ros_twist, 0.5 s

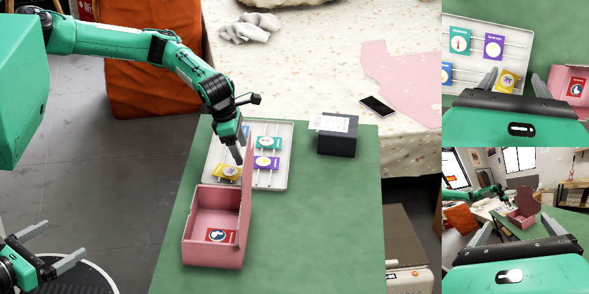R 370 -454 297, 58 81 -7, 81 -58 1, 110. L 665 136 102, 33 0 -94, -1 -100 -1, 76. Base. Camera 843 -1443 1290, -12 80 -59, 99 13 -2

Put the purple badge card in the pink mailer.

right_twist: {linear: {x: 0.000, y: 0.001, z: 0.000}, angular: {x: 0.00, y: 0.00, z: 0.00}}
right_gripper: {position: 0.110}
left_twist: {linear: {x: 0.087, y: 0.126, z: -0.053}, angular: {x: -0.01, y: -0.02, z: 0.00}}
left_gripper: {position: 0.076}
cmd_vel: {linear: {x: 0.000, y: 0.000}, angular: {z: 0.000}}
